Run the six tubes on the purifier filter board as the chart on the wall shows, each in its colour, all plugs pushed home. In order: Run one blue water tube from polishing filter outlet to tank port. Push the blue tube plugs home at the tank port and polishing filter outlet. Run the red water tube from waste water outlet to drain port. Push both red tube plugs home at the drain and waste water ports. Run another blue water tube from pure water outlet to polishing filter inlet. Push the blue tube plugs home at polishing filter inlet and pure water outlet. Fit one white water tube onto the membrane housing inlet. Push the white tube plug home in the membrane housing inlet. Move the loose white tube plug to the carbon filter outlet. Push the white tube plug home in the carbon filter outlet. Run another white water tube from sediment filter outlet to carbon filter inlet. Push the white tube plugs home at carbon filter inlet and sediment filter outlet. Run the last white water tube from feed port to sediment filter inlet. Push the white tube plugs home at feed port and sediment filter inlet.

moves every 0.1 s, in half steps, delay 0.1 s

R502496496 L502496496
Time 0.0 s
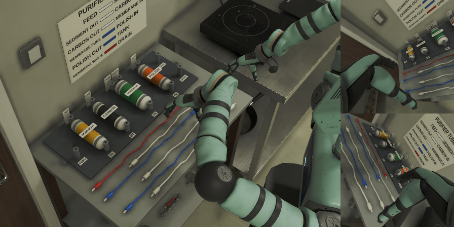C551 R570789530500600500404500528081t513490603i518589604m503590605e648698518 L513757458500600500596500472080t513510603i518411604m503410605e526713376

B501498496
B503493486
R501498502 B505487472
L502500506 B508481459
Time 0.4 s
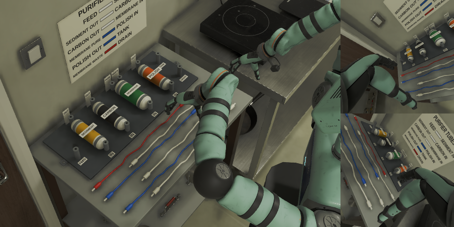C551 R575789534500600500405500532081t513490603i518589604m503590605e653698519 L514757464500600500595500468080t513510603i518411604m503410605e524713384

B510475448
B512470439
B513467432
B513466428
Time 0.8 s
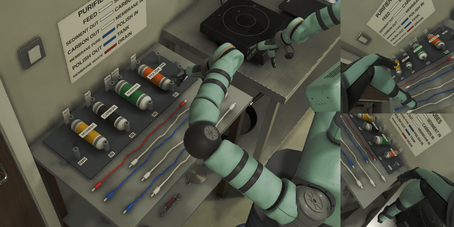C551 R597789555500600500412500548081t513490603i518589604m503590605e671698525 L525757497500600500587500452080t513510603i518411604m503410605e520714415

B512465427
B512466430
B512469435
B511473442
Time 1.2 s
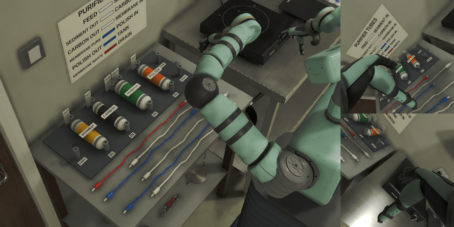C551 R629789572500600500425500566081t513490603i518589604m503590605e695698526 L547757531500600500575500434080t513510603i518411604m503410605e523713451

B509477452
B507482464
B505489477
hold
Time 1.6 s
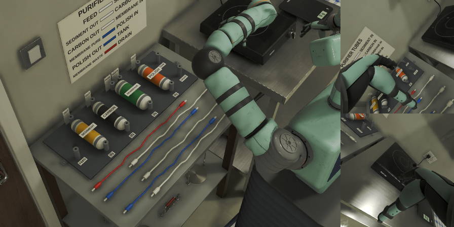C551 R647790578500600500433500574081t513490603i518589604m503590605e707698525 L561757547500600499567500426080t513510603i518411604m503410605e528713470

hold
hold
hold
hold
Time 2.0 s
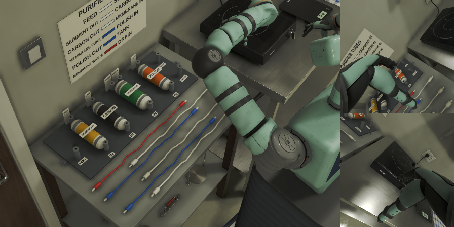C551 R647789577500600500433500574081t513490603i518589604m503590605e707698525 L560757546500600500567500426080t513510603i518411604m503410605e528713471

hold
hold
R499496496
hold
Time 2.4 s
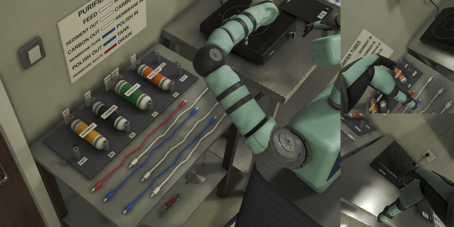C551 R647790578500600500433500574081t513490603i518589604m503590605e707698525 L561757547500600500567500426080t513510603i518411604m503410605e528713471

hold
R480504497t500502501i500498501m500497500 L478510476t500498501i500502501m500503500
R461514501500498500500t500508501i500492501m500492500 L458526456500498500500t500492501i500508501m500508500
R442522502502496499500t500511501i500489501m500488500 L440538440498498501500t500489501i500511501m500512500
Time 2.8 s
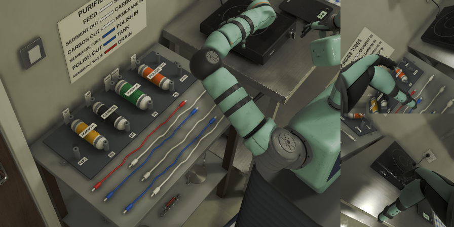C551 R643791578500600500433500574081t513492604i518586605m503587605e709703530 L556760542500600500567500426080t513508604i518414605m503414605e523715467

R430524501t500512500i500488500m500488500 L426546428498498501500t500488500i500512500m500512500
R424524501503498500500t500512500i500489500m500488500 L421550421498496501500t500488500i500511500m500512500
R426526499503498500500t500512500i500489500m500488500 L420550420498496501500t500488500i500511500m500512500
R430524499504498499500t500514500i500488500m500488500 L423548420498496501500t500486500i500512500m500512500e443544418
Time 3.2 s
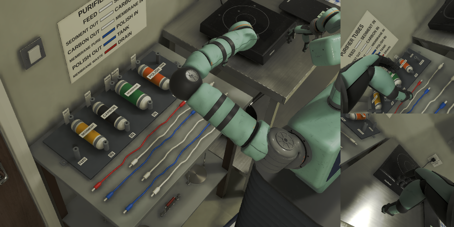C551 R627798579501600501431500573052t513507605i518571606m503571605e711727548 L539771526499600500569501427051t513493605i518429606m503429605e509720450

R429524497504496499500t500513500i500489500m500488500 L423548420t500487500i500511500m500512500e451544412
R428526495t500505500i500497500m500498500 L423550420498498501500t500495500i500503500m500502500e462540409
R427528491502496499500t502523494i500485497m500492498 L424550419497496502500t502477494i500515497m500508498
R428526485503496498500t500501500i500496500m500496500 L425550416t500499500i500504500m500504500
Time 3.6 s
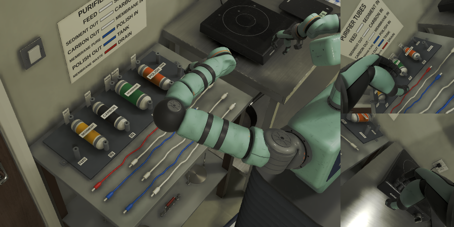C551 R611804579502600502429500571028t513520604i518560605m503562605e701754560 L522783509498600499570501429028t513480604i518440605m504438605e500729429

R429526480t500508498i500493498m500495499 L426550415498496501500t500492498i500507498m500504499
R430526471503496500500t502523490i499482494m500489497 L430548413t502477490i499518494m500511497
R433526465503496500500t500496501i500502500m500500501 L434548412498496501500t499504501i500498500m500500501
R435526458i500507502m500502501 L436548411t499510503i500493502m500498501
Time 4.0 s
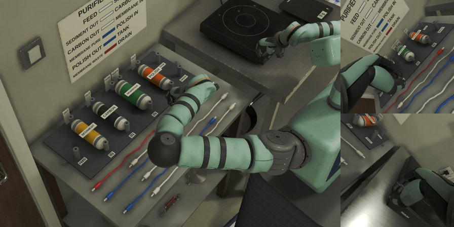C551 R595810573502600504428499569000t514537600i517547602m503553603e686769566 L506794491497600498572501431000t514463600i517453602m503447603e499735406

R436526452502498499500t499484505 L439548408498496501500m500495502
R437524444502496499500 L441548407
R438524438503496500500 L443548408500496503500
R440526434 L445548407
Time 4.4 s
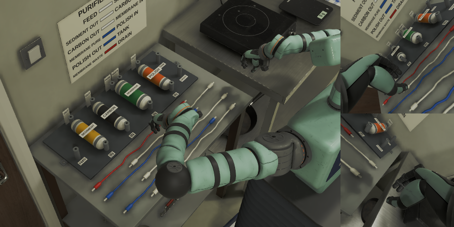C551 R581817562503600505426499568024t513521605i517558605m503558605e668779566 L492806470496600498574501432024t512479605i517442605m503442605e505735386

R441526429502498499500 L445546404498498501500
R442524426502496499500 L448546404498496501500
R442524426 L450546403
R443526425501496502500 L450546403498496501500
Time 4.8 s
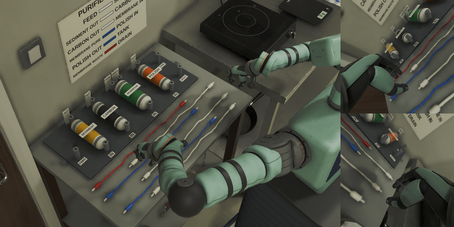C551 R567823546504600506425499566025t513521605i517558605m503558605e650788561 L480817449496600497575501434025t512479605i517442605m503442605e513731375

R442524423503496500500e420528464 L448546404
R442524423e419522460 L451546405500498503500
R445524427500498500500 L453544408500496503500
R457518440500498500500 L463534425
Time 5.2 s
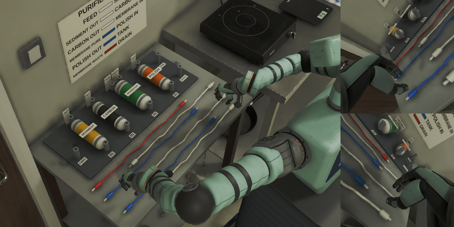C551 R555828531504600508424498565025t513521605i517558605m503558605e636793554 L470826430495600496576502435025t512479605i517442605m503442605e515731371

R471512457 L474524447
R486504478 L487510472
hold
R504498502500498500500
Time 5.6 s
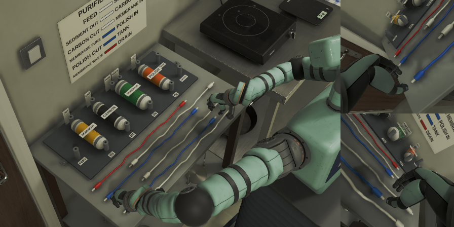C551 R549831523505600508423498564025t513521605i517558605m503558605e627796547 L464832420495600496577502436025t512479605i517442605m503442605e515732371

hold
hold
hold
hold
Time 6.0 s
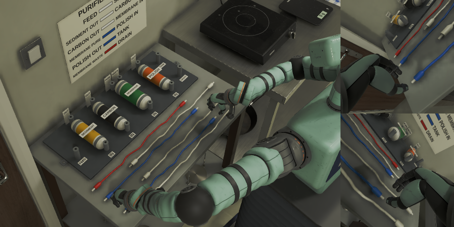C551 R549831523505600508423499564025t513521605i517558605m503558605e627796547 L464831421495600496577502436025t512479605i517442605m503442605e515732371

R504494499 L504494499
hold
hold
hold
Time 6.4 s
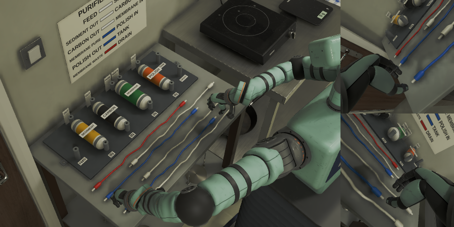C551 R550831523505600508423498564025t513521605i517558605m503558605e627796547 L464831420494600496577502436025t512479605i517442605m503442605e515732371

R503496500 L503496500
hold
hold
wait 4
Le499504498
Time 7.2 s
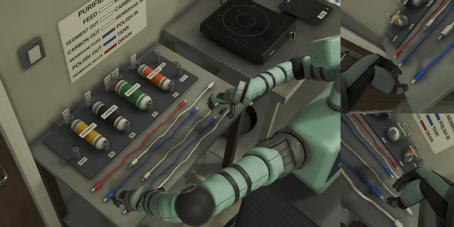C551 R550831523505600508423498564025t513521605i517558605m503558605e627796547 L464831421494600496577502436025t512479605i517442605m503442605e515731371

Le504508492
hold
Le506512491
hold
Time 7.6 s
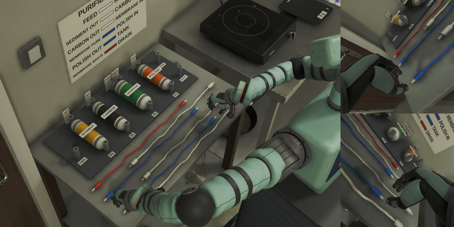C551 R550831523505600508423499564025t513521605i517558605m503558605e628795547 L464831421494600496577502436025t512479605i517442605m503442605e516733370

Le508514487
Le510522480
Le512526476
Le512530476
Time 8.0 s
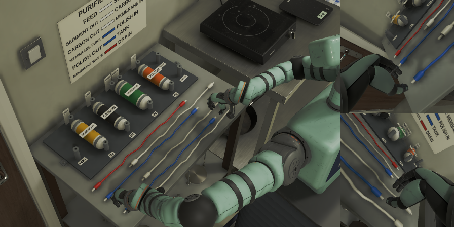C551 R550831523505600508423499564025t513521605i517558605m503558605e628796547 L464831421495600496577501436025t512479605i517442605m503442605e518736366

Le518538470
Le523552464
Le528568463
Le527566468
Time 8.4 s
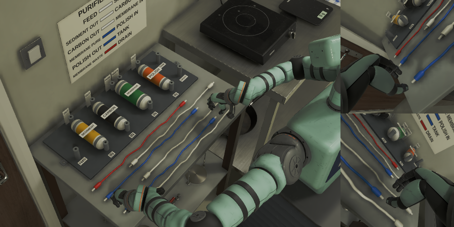C551 R550831523505600508423498564025t513521605i517558605m503558605e627796547 L464831421495600496577501436025t512479605i517442605m503442605e523747359

hold
hold
hold
hold
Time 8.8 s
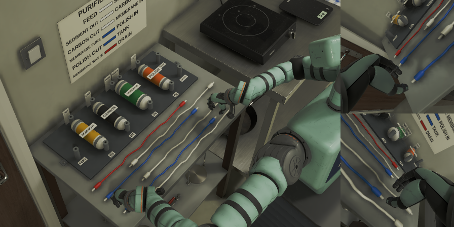C551 R550831523505600508423498564025t513521605i517558605m503558605e627796547 L464831421495600496577502436025t512479605i517442605m503442605e525752357

R494522492t500503500i500499500m500499500 L512518516t500497500i500501500m500502500
R487546485500498503500m500500501 L521542532498498501500t500496499m500501500
R487548485t500507499i500497500m500498500 L519546530t501492498i500504499m500502499
R491538487t500501500i500499500m500499500e492504489 L516538518t500499500i500499500m500501500
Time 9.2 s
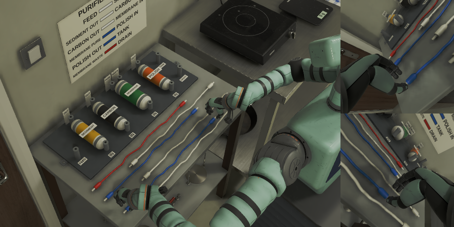C551 R547839521504600508422498563021t513524605i517557605m503557606e626798544 L467839425494600495577501437019t513476604i517443605m503443605e525763358

R497528492500498500500t500505499i500497499m500498499 L510528507501500502500t500496500i500502500m500502500
R502518496t500499500i500499500m500498500 L506518501t500493498i500504499m500503499
R504508499t500503500i500498500m500499500 L503506500t500502500i500501500m500501500
Rt500506498i500496499m500498499 L503500500
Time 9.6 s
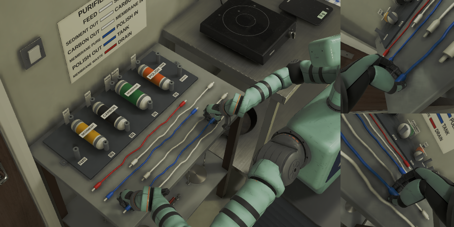C551 R546843520504600508422498562016t513527604i517555605m503555605e626798543 L468844427494600496577502437013t513472603i517446604m503446605e526769358

Rt500497500i500500501m500499500 Lt500506502i500499501m500499501
Rt500497500m500498500 Lt500502501i500500501m500502500
Ri500502501m500496501 Lt500499501i500503501m500505500
Rt500498501 Lt500497501i500505500
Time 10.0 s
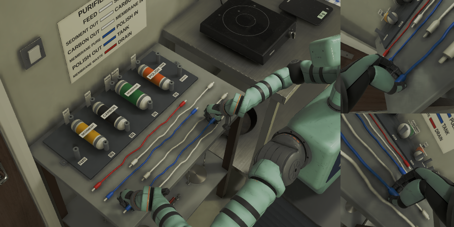C551 R546843520504600508422498562015t513525604i517553605m503553605e626798543 L468843427494600496577502437015t512474604i517446606m503447605e526769358

Rt500498501m500495500 Lt500496500i500506500m500505500
Rm500494500 Lt500501500i500507500m500499500
Rt500501500i500498500m500499500 Lt501496499i500503499m500502499
Rt500506499i500495499m500499499 Lt501491497i500505497m500503498
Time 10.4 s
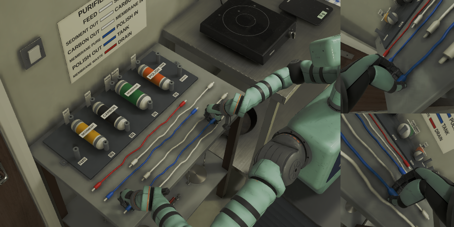C551 R546843520504600508422498562014t513525604i517554605m503549606e626798543 L468843427494600496577502437013t512474605i518450606m503448605e526769358

Rt501511497i500492498m500498498 Lt502485495i500507496m500505498
Rt501512497m500497498
Rt501512496i500493498m500495498
hold
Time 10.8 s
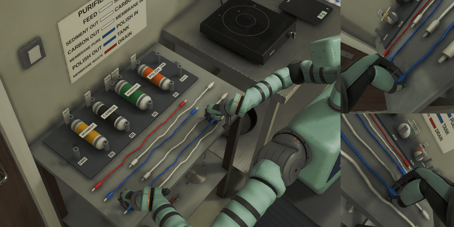C551 R546843520504600508422498562011t513527604i518550605m503550605e626798543 L468843427494600496577502437010t512472604i518450605m503449605e526769358

hold
R499480498496502505500t501511497 L504480502506498498500
R499460498492504513500 L505458506514494495500
R502440506483508524500 L506438518527490490500
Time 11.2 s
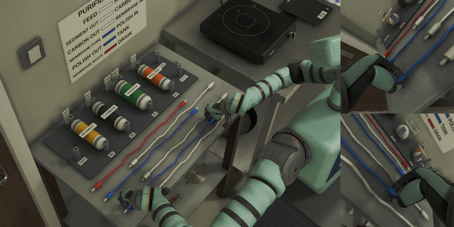C551 R545840520500600505423496564011t513527604i518550605m503549605e627798544 L468840427496600500579503438010t513472604i518449605m503449605e526765357

R507430517476510535500e545492534 L505428528538486488500
R512432526472512540500 L503430535544484486500
R511442532469512539500 L501442539546484484500
R509452536469512539500 L500452544546484484500
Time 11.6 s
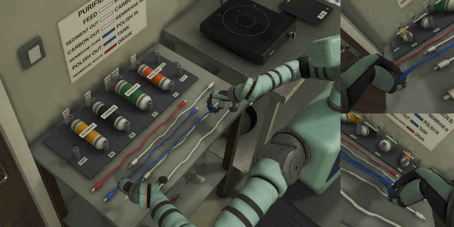C551 R546826524472595486431490571011t513527604i518550605m503549605e639797551 L469826436505595531586512450010t513472604i518449605m503449605e527759355

R508458539470514541500 L500456552546484484500
R508460541470514541500e567506514 L500460559546482484500
R509464543472512540500 L502462565546482484500
R507468544470512541500 L505464573546484484500
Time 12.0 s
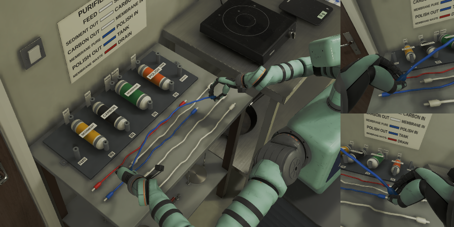C551 R546817532443577471442488580011t513527604i518550605m503549605e653799554 L469817450510578562593515467010t513472604i518449605m503449605e529770356

R504470546470514541500 L507468579546484484500
R498474548471512538500 L511472591544484486500
R493478549472512537500 L516476602542484487500
R488484545476512535500 L523482607538486488500
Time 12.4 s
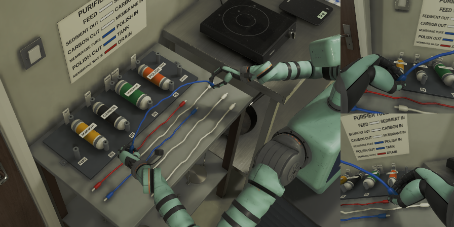C551 R545810543422550463453491588011t513527604i518550605m503549605e663804550 L471810470508552585598512483010t513472604i518449605m503449605e533796369

R483488542478510531500e500526473 L527486609533488488500
R481490538481510528500e491522474 L528488611530488491500
R481492538483508524500e486524473 L530492609527490490500
R480494537485506521500e478520476 L532492610524492492500
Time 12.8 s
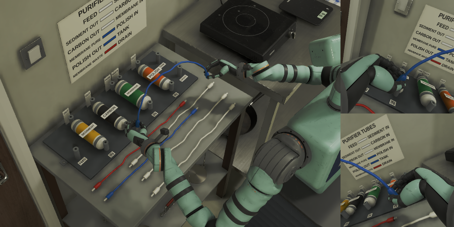C551 R540808552411526462460495592011t513527604i518550605m503549605e661809545 L476808495504530595600506494010t513472604i518449605m503449605e541817396

R477494536488506518500e473514480 L534494609520492493500
R472494537491506514500e467506489 L534494609515494494500
R472496540493506510500 L537496609512496496500e524508601
R471496538493504507500 L537496609509496499500e505496583
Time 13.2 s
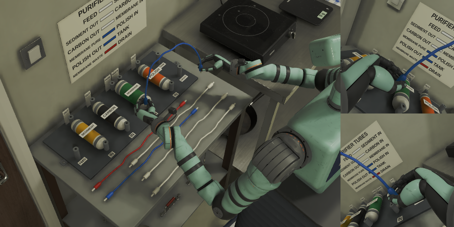C551 R535807560408514464463498593011t513527604i518550605m503549605e657810543 L482807517501519598600502498010t513472604i518449605m503449605e548823416

R468494538496502505500 L536496607506496498500e512490588
R466492539498502504500 L536496605
R469492539 L539496605502498499500e529478598
R469484542498502501500 L540494607503498500500e514470588
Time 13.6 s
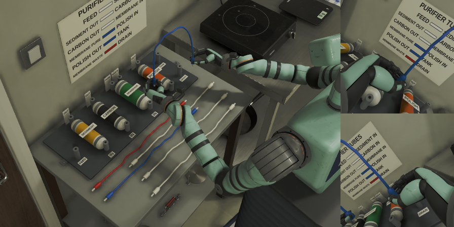C551 R526806570407509465465500594011t513527604i518550605m503549605e646806546 L491806544499514599600500501010t513472604i518449605m503449605e554820441

R469474542 L536492602503500500500e500464579
R476466535 L530490582t500488497m501505498e493466562
R484464526500500500500 L519488558e489472543
R492476513 L509490526e489482523
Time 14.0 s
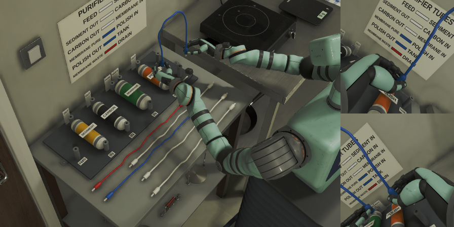C551 R521800578407508465465500594011t513527604i518550605m503549605e640798551 L498805564499513599600501500010t512472604i518449605m504449605e553813455

R498490501 L502494503
hold
hold
hold
